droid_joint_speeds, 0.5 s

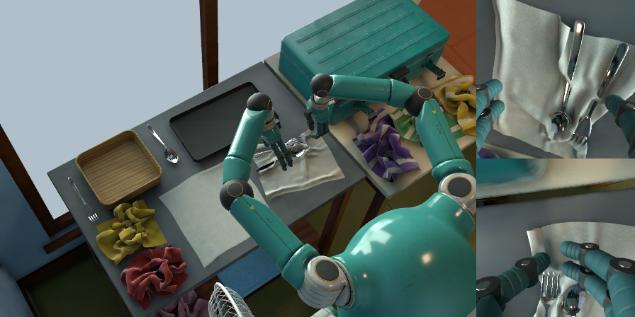R joints 109 52 -69 82 90 -95 -124, 583 -136 831, -3 -2 -100, -100 2 3, 10, tips 0 -14 145, 12 12 146, -12 13 147. L joints 112 38 -66 65 -77 97 53, 564 32 847, -26 -17 -95, 97 -2 -26, 104, tips 0 60 148, 12 -61 149, -12 -61 149. Torso joints 353. Base. Camera -211 707 2466, 43 -29 -85, -53 -85 2

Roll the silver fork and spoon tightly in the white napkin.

[0.00, 0.00, 0.00, 0.00, 0.00, 0.00, 0.00, 0.92, 0.000, 0.000, 0.000, 0.000, 0.000, 0.000, 0.000, 0.000, 0.000, 0.00, 0.00, 0.00, 0.00, 0.00, 0.00, 0.00, 0.00, 0.000, 0.007, -0.001, 0.000, 0.000, 0.000, 0.000, 0.000, 0.000, 0.000, 0.000, 0.000, 0.000]
